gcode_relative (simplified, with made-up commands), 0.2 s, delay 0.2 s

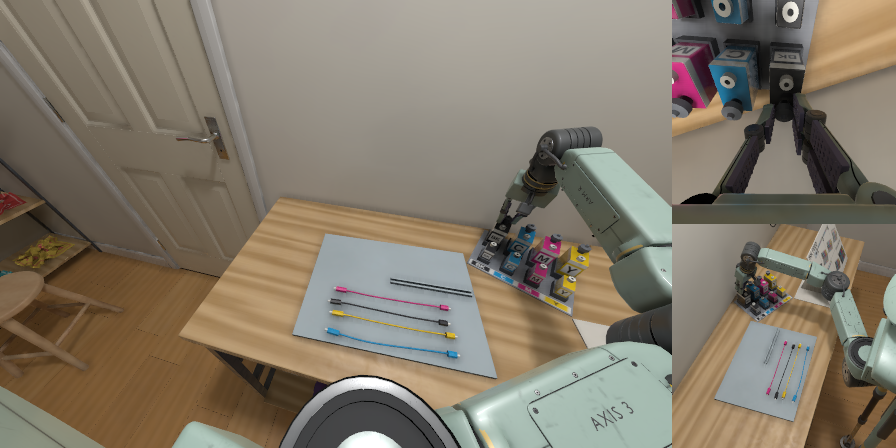R 852 -284 105, 30 -10 -95, 31 95 0, 20. Base. Head 19 43. Camera 235 27 523, 69 24 -68, 33 -95 0

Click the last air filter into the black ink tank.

G91 G1 X-0.2 Y0.3 Z-0.9 A0.0 B0.0 C0.0 S10.4
